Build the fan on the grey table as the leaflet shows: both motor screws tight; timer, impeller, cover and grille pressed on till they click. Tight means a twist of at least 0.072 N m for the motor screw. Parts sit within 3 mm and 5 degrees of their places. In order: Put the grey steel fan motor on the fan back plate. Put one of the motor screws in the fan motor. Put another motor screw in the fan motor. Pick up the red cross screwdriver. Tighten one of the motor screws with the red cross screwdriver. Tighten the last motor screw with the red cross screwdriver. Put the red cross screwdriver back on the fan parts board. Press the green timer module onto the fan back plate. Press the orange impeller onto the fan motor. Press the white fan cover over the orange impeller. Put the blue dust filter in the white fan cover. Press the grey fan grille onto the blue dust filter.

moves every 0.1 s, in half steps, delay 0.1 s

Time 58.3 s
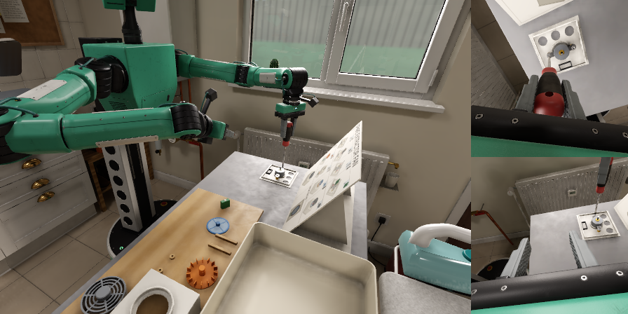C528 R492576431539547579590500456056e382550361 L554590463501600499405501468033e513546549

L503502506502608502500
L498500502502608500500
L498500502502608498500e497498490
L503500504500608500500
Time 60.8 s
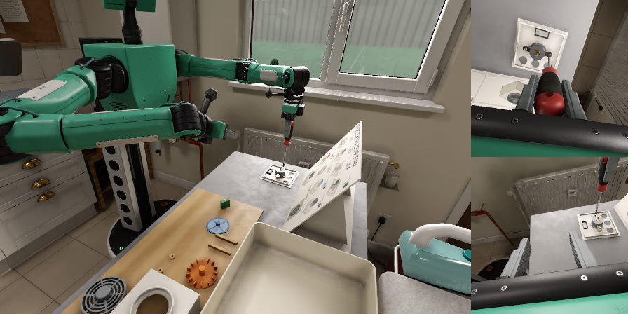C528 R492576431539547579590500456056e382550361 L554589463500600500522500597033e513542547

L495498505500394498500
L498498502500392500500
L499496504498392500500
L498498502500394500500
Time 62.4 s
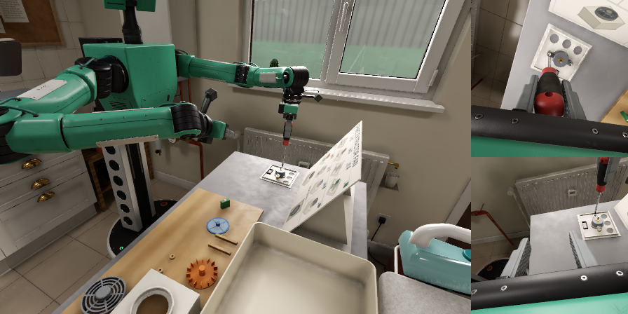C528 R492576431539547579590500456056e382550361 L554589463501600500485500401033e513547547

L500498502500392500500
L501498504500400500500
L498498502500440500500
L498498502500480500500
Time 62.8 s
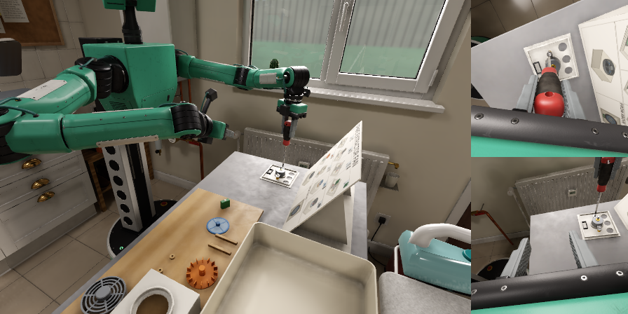C528 R492576431539547579590500456056e382550361 L554589463500600500561500421033e512549546

hold
hold
L498500502500484500500
L500502502500470500500
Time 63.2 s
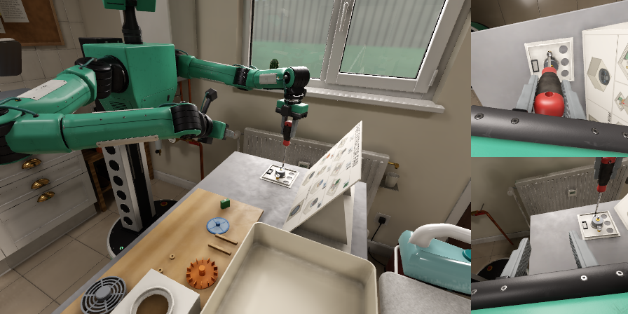C528 R492576431539547579590500456056e382550361 L554589463500600500568500427033e512549546

L500506500500480500500
L496508503500502498500
L498508502498546500500
L498506502498586502500
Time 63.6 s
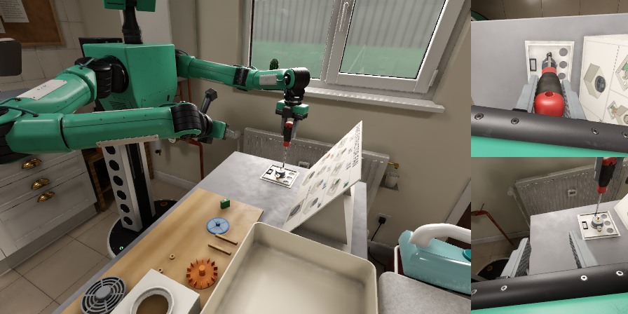C528 R492576431539547579590500456056e382550361 L554590462501600501573499432033e512550545

L495504505498604500500
L495504505498610500500
L496504503500610502500
L497504505500610502500
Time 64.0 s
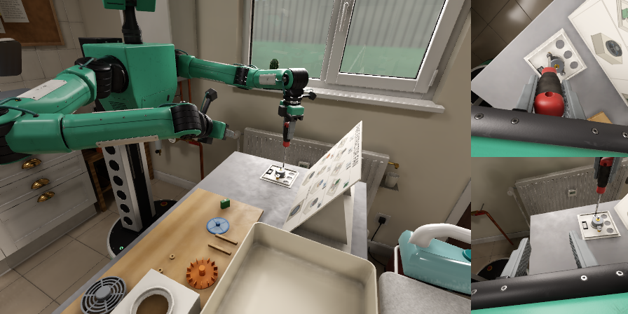C528 R492576431539547579590500456056e382550361 L554590463502600500513500401033e513548547

L497504505500610502500
L499504504501610504500
L497504507500610502500
L497504507500610502500
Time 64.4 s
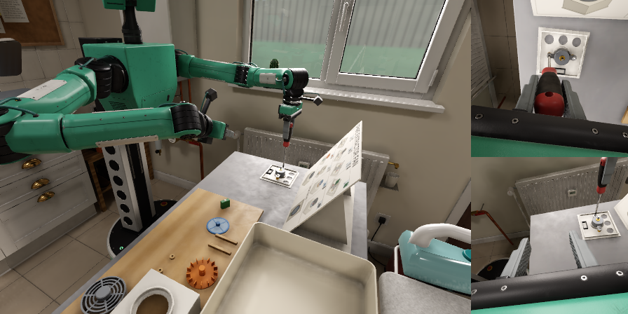C528 R492576431539547579590500456056e382550361 L554590463501600500435501424033e513546547

L499504504502610502500
L499504504502608502500e496502486
L499504504502608502500
L501504508500610502500
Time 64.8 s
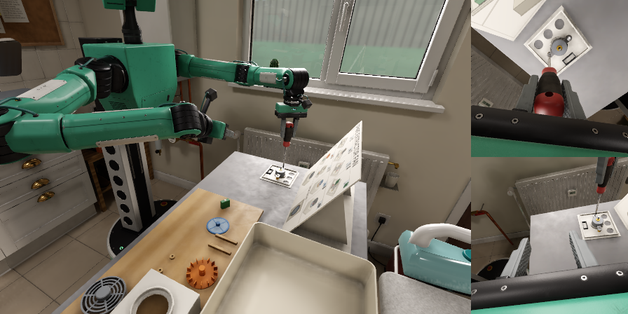C528 R492576431539547579590500456056e382550361 L554590463501600499400501507033e513545547

L499504508500610500500
L499504504502610500500
L501504504502610500500
L501502504502608500500
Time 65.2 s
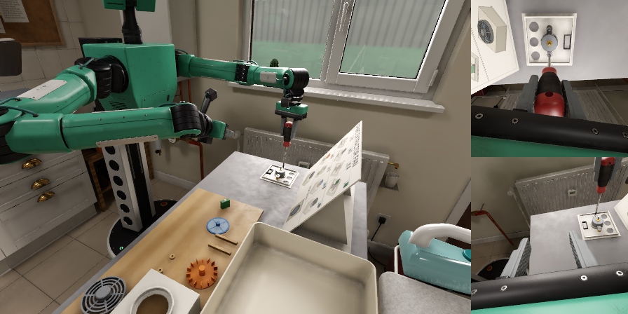C528 R492576432539547579590500456056e382550361 L554590463501600499431501572033e513544548

L500502502502610500500
L499502504500610498500
L499502504500610498500
L502502502500606500500
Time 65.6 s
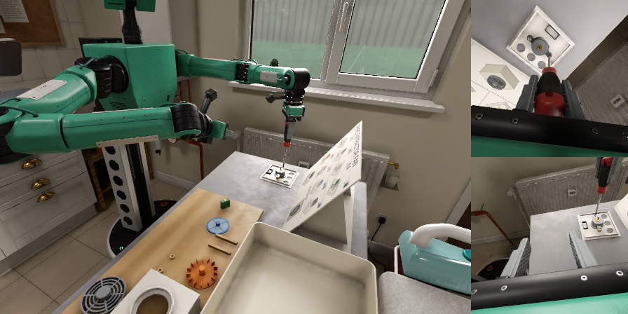C528 R492576431539547579590500456056e382550361 L554590463500600500507500600033e513542548

L502502502500592500500
L498502502500572498500
L498496502500542498500
L499490504498512498500
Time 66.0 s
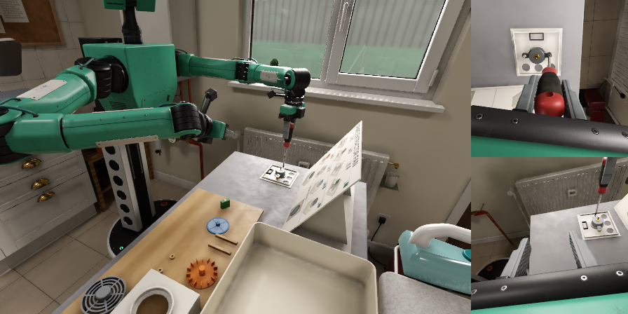C528 R492576431539547579590500456056e382550361 L555590463500600500569500572033e513541547

L499488504498486498500
L501490504500466500500
L498494502500434500500
L498498502500406500500e495512495
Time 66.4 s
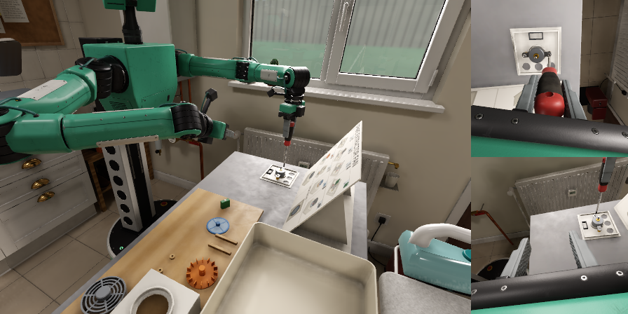C528 R492576431539547579590500456056e382550361 L555589463501600500564500577033e513541547

Re504496499 L499498506500396500500
L497498507500394500500
L495496505500392498500
L498498502500392500500
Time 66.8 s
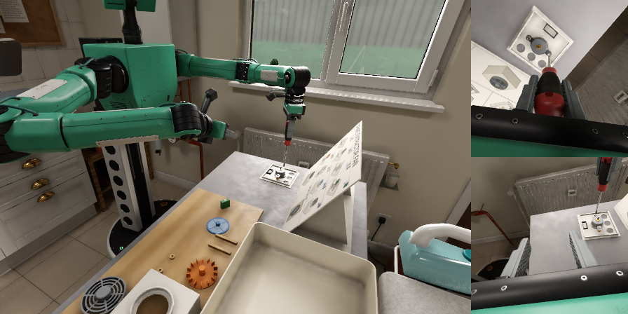C528 R492576431539547579590500456056e382549361 L555589463500600500492500600033e513542548

L498498502500394500500
L494498503500394498500
L497498505500392498500
L498496502500392500500e495512491
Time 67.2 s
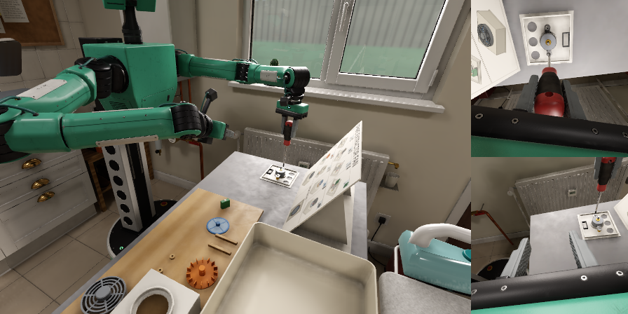C528 R492576431539547579590500456056e382549361 L554589463501600500421500561033e513543548

Re502502500 L496498503500394500500
L496498503500394500500
L496496503500392498500e497510490
L495500505500392498500
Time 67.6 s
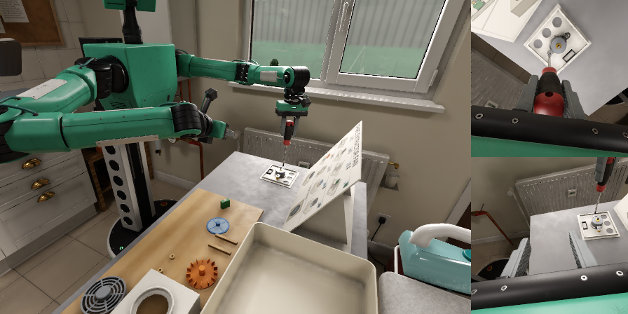C528 R492576431539547579590500456056e382549361 L554589463500600500404500473033e513545547

L496498501500392498500
L500498502500392500500
L498498502500392500500
L498496502500394500500
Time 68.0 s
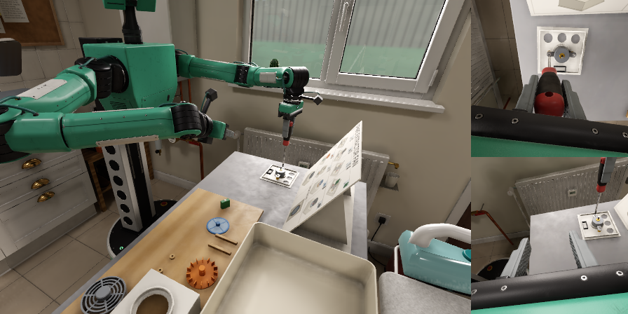C528 R492576431539547579590500456056e382549361 L554589463501600500447500415033e513546547

L500496502500394500500
L500498502500392500500
L496498503500392498500
L496496503500400498500
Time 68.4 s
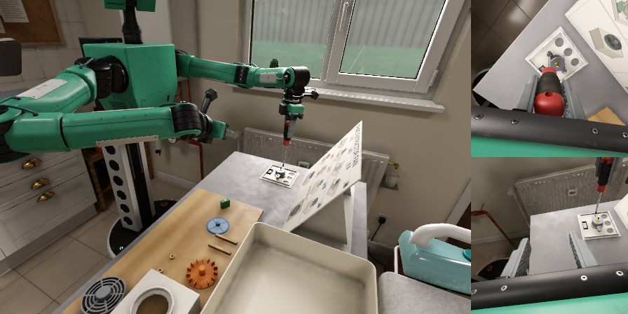C528 R492576431539547579590500456056e382549361 L554589462500600500526500403033e512547546

L498496502500438500500
hold
L498498502
L498498502500500500500
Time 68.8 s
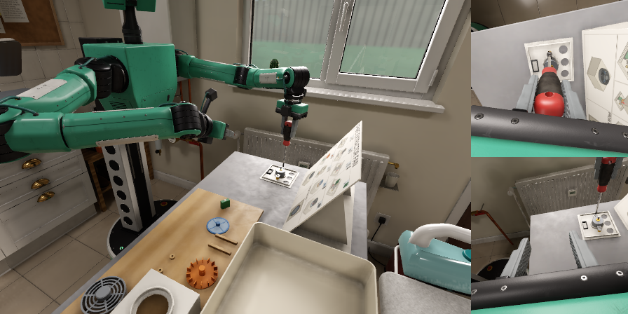C528 R492576431539547579590500456056e382549361 L554589462501600500568500427033e512548546

hold
L498498502500496500500
L500500502500484500500
L500502502500474500500e493512491
L500506502500480500500
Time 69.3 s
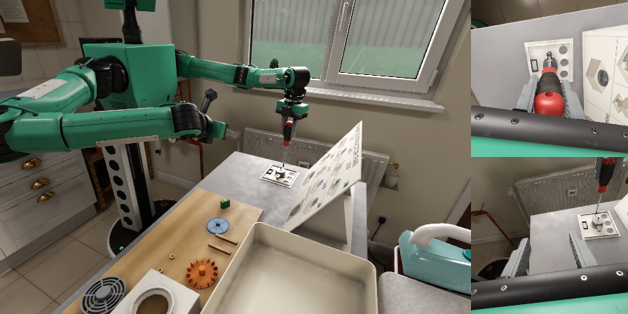C528 R492576431539547579590500456056e382549361 L554589462500600500572500431033e512548545

L499510504500500500500
L499510504500544500500
L497510505500588500500
L497510505500606500500
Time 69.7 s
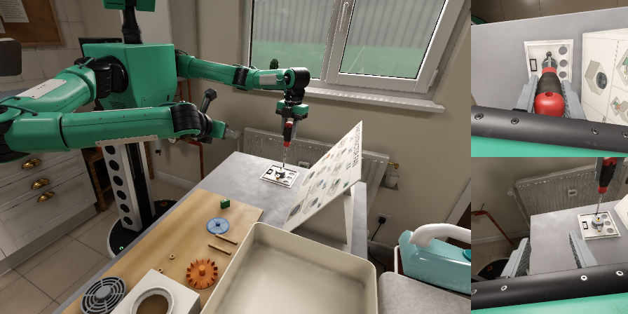C528 R491576431539547579590500456056e382549361 L554590462501600500568500427033e512549545

L497510507500610500500
L497510507500610500500
L501510506500610502500
L503510506500610502500
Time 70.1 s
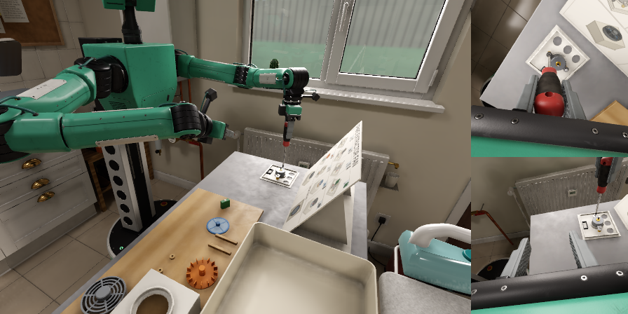C528 R492576431539547579590500456056e382549361 L554590462501600500482500402033e513547546

L501510506500610500500
L497510507500610498500
L499510506500610498500
L501510506500610500500
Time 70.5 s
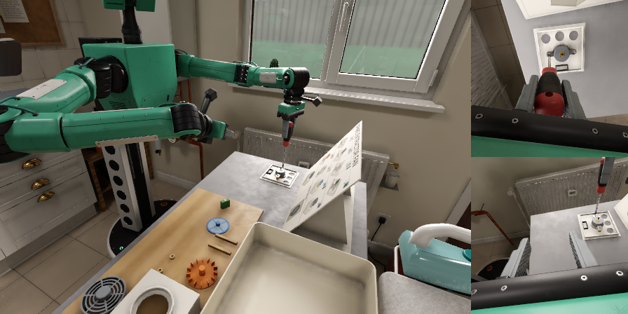C528 R492576431539547579590500456056e382549361 L554590463501600500415501448033e513545547

L501510506500608500500
L503508504500610500500
L503508504500610500500
L502508502500610500500
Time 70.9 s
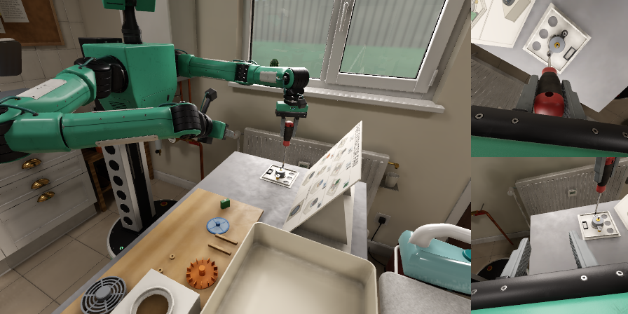C528 R492576431539547579590500456056e382549361 L554590463500600500402500518033e513544548

L502508502500610500500
L498508502500610498500
L499508504498610498500e502508498
L501508504498610500500
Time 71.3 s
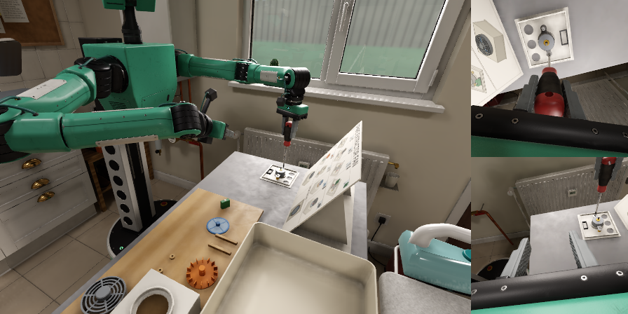C528 R492576431539547579590500456056e382549361 L555590463501600501447500585033e513542547

L503508504498610502500
L498508500500610500500
L498508500500606500500
L498508500500592500500
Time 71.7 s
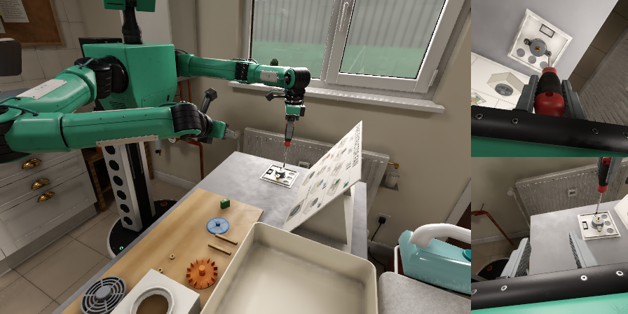C528 R492576431539547579590500456056e382549361 L555590463501600500528500596033e513542547

L501508504498572502500
L501502504498542502500
L498496502500512500500
L498494502500488500500
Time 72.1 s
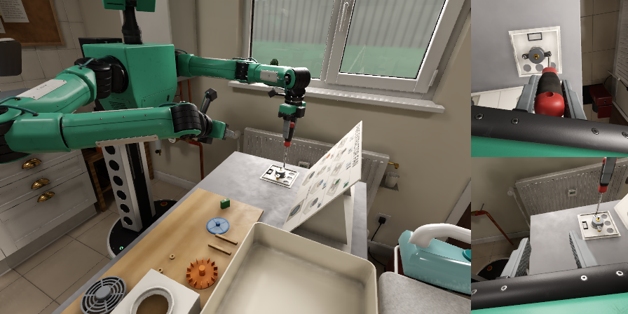C528 R492576431539547579590500456056e382549361 L555590463500600500572500569033e513541547

L498492502500466500500
L495494505500434498500
L495496507500406498500
L499498506500396500500
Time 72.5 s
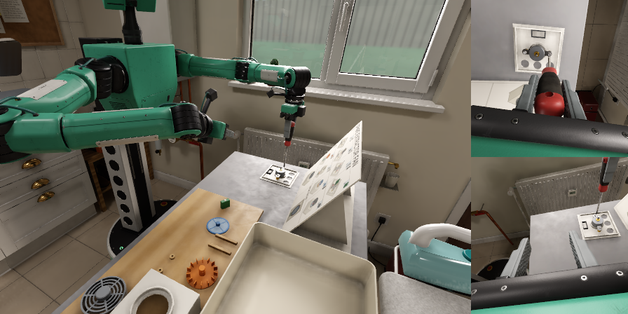C528 R492576431539547579590500456056e382549361 L555589462501600500550499586033e513541547

L498498502500394500500
L498498502500392500500e495514493
L499498506498392500500
L497498505500394498500
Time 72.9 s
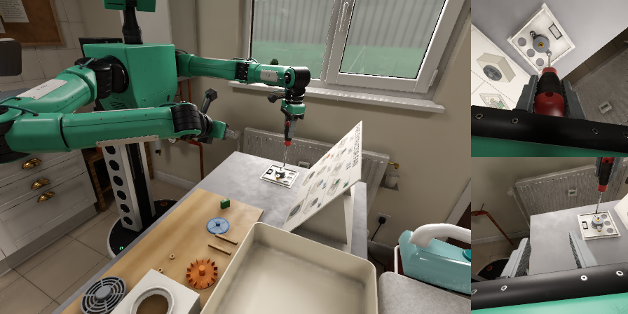C528 R492576431539547579590500456056e382549361 L555589463500600500471500596033e513542547

L495498505500394498500
L496498503500394500500
L498498502500392500500
L494496503500392498500
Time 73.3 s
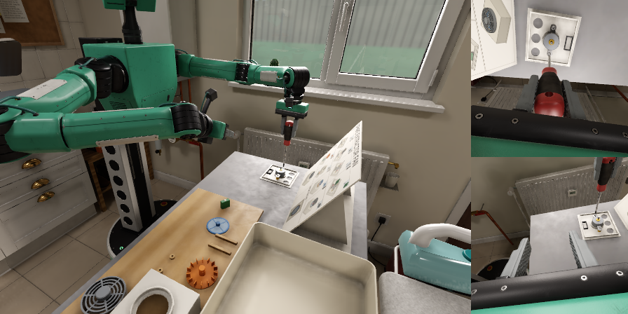C528 R492576431539547579590500456056e382549361 L555589463500600500410500544033e513543548

L496496503500392498500
L498498502500392500500
L498498502500394500500
L498498502500394500500
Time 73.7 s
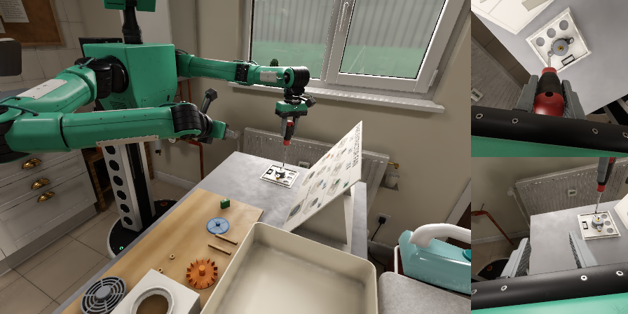C528 R492576431539547579590500456056e382549361 L554589463500600500412500453033e513544547

L496498501500392498500
L496496503500392498500e497512490
L500496502500392500500
L498498502500394500500
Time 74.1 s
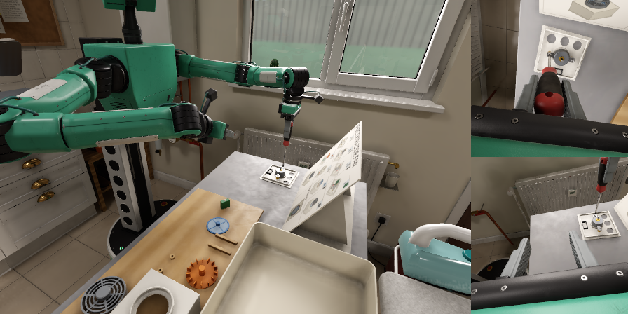C528 R492576431539547579590500456056e382549361 L554589463501600500465500406033e513546547

L498498502500394500500
L500498502500392500500
L501498504500400500500
L499498504500438500500
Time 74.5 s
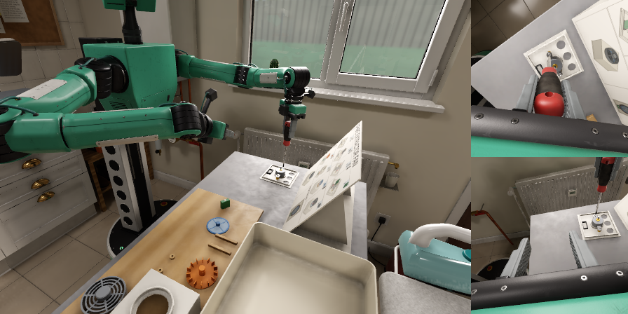C528 R492576431539547579590500456056e382549361 L555589462500600500554500416033e512548546

L498498502
hold
L494496503500500498500
hold
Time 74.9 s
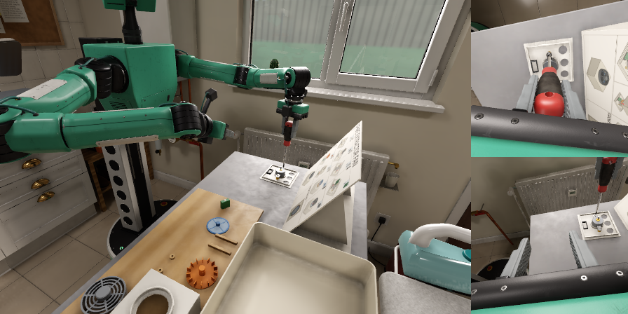C528 R492576431539547579590500456056e382549361 L555589462500600500568500427033e512548546

hold
L498500502500484500500
L500504502500470500500
L500508502500478500500
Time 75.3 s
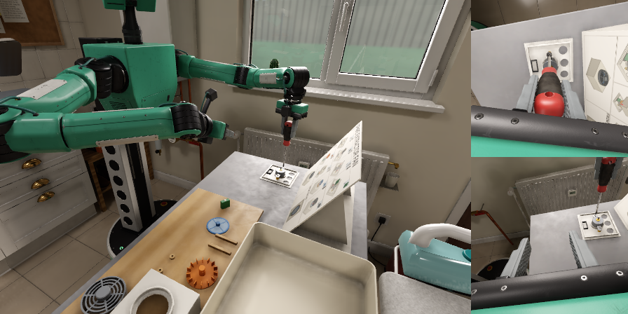C528 R492576431539547579590500456056e382549361 L554589462501600500574499433033e512548546

L498510502500500500500
L496506503498546500500
L497506505498588500500
L499506504498606502500
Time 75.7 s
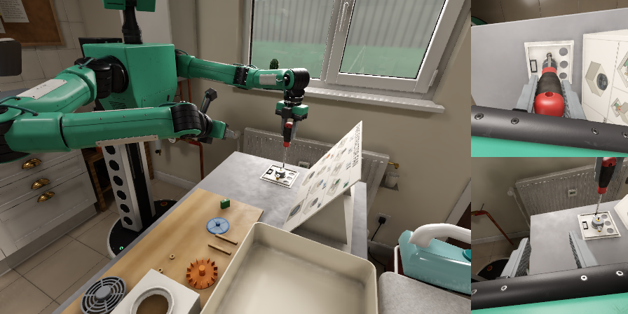C528 R492576431539547579590500456056e382549361 L554590462501600500568499426033e512548546

L498504502500610502500
L498504502500610502500e495504495
L498504502500610502500
L499504504500610502500
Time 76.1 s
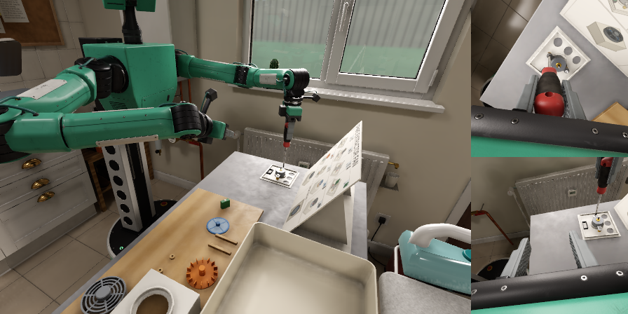C528 R492576431539547579590500456056e382549361 L554591462501600500482500402033e512547546

L495504509498610500500
L495504509498610500500
L499504506500610502500
L501504504502608502500
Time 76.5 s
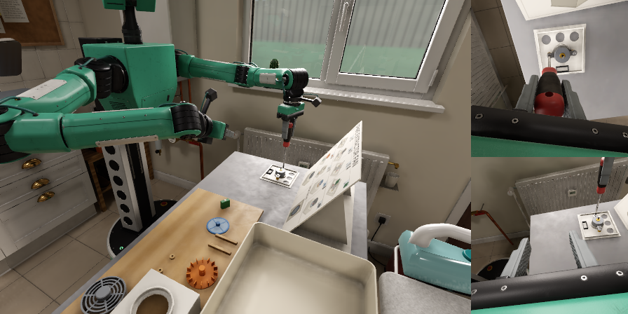C528 R492576431539547579590500456056e382549361 L554591463501600499421500439033e513546548

L499504504502608500500
L499504504502610500500
L499504504502610500500
L499504504502610500500
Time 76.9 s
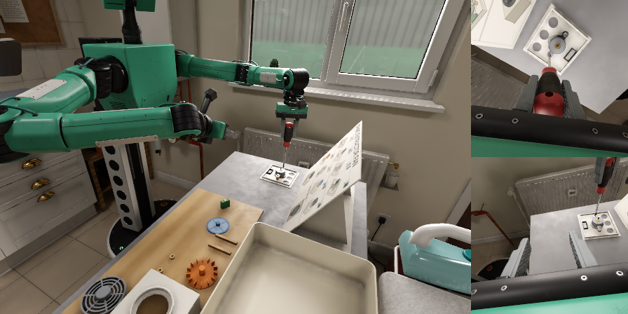C528 R492576431539547579590500456056e382549361 L554591463501600499402501518033e513544548

L501504504502610500500
L501504508500610500500
L503504506500610500500
L502502502502608500500
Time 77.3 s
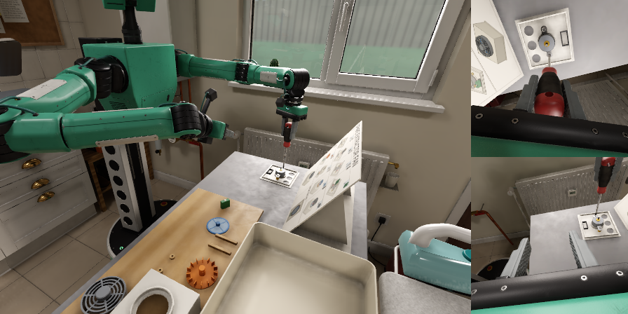C528 R492576431539547579590500456056e382549361 L555591463500600499457501590033e513543548

L500502502502608498500
L501502504500610498500
L501502504500608498500
L500502502500592498500
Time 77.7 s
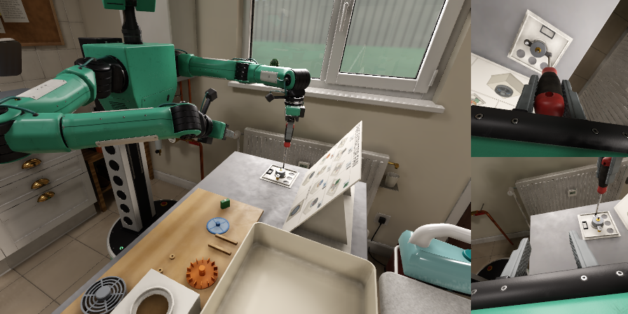C528 R492576431539547579590500456056e382549361 L555591463500600500537500593033e513541547

L500502502500572498500
L500496502500542498500
L500490502500512498500
L498488502500486498500
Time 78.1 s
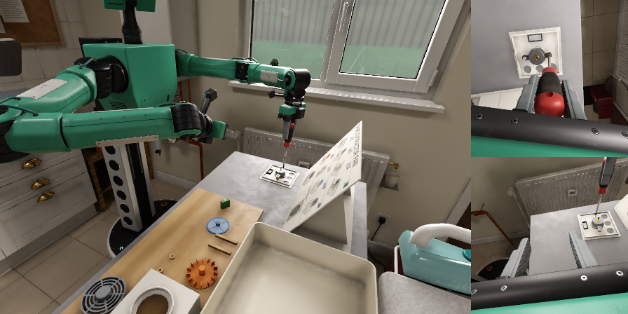C528 R492576431539547579590500456056e382549361 L555590462500600500573500568033e513541547

L497490505500464498500
Re504504501 L499494504500434500500e497510494
L499496506498406500500
L499500504500396500500
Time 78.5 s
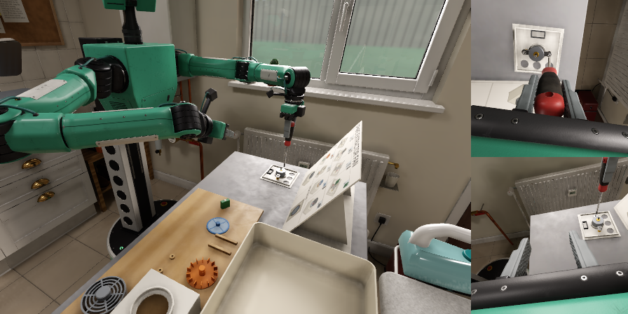C528 R492576431539547579590500456056e382549361 L555589462501600500550499586033e513541547

L499498504500394500500
L497498505500392500500
L495496505500392498500
L495496505500394498500
